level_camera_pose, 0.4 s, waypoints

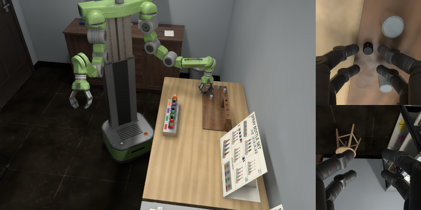R -419 965 1121, -2 87 -50, 100 0 -4, 40, tips 18 -28 146, 18 28 147, -18 28 146, -18 -28 146. L 397 1226 1607, 1 99 -13, 100 0 8, 27, tips 18 21 147, 18 -22 146, -18 -21 146, -18 22 147. Base. Camera 1254, 1 65 76, 100 -2 0
R395741530498587450600500496040t500500500i500500500m500500500r500500500 L599807652501599487600500508027t500500500i500500500m500500500r500500500 B500500500

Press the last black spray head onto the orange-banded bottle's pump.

L599806652501599487600500507012t500492500i500507500m500508500r500491500
